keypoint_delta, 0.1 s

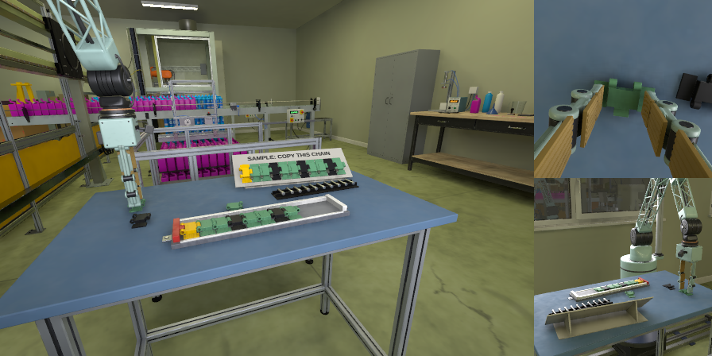R -424 285 733, 1 100 0, 35 -1 -94, 52. Camera 324, -1 31 95, 100 3 0

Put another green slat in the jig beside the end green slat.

R500508500500500500500500500
